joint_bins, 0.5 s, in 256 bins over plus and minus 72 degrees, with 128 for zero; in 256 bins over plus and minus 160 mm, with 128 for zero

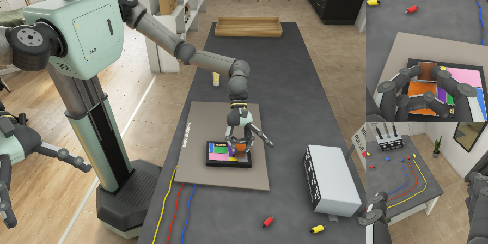R joints 48 125 -49 134 -31 -14 -154, 475 -536 1265, 81 -20 -56, -15 -98 13, 126, tips 0 -75 145, 23 74 147, 0 74 147, -23 74 147. L joints 51 6 -29 52 -63 -23 114, 721 -50 994, 30 -70 -65, -92 -40 0, 15, tips 0 16 147, 23 -104 128, 0 -17 148, -23 22 98. Torso joints 845. Base. Camera 839 -632 1634, -39 65 -66, 89 46 -7

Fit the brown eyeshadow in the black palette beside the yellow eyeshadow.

128 128 128 128 128 128 128 255 128 128 128 128 128 128 128 128 128 128 128 128 131 127 127 121 130 129 125 1 128 128 128 128 128 128 128 128 128 128 128 128 128 128 128 128
